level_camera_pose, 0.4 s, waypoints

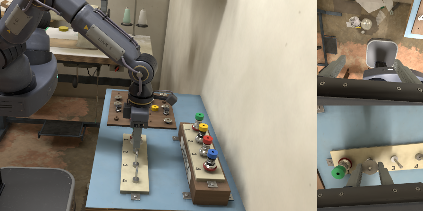R -7 543 824, 0 100 0, 6 0 -100, 35. L -201 327 1464, 0 100 0, 9 0 -100, 110. Base. Camera 1451, 5 46 89, 99 -11 0
R498636456500600500506500400035 L450582616500600500509500400110 B500500500

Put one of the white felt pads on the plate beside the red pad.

R498638456500600500506500400029
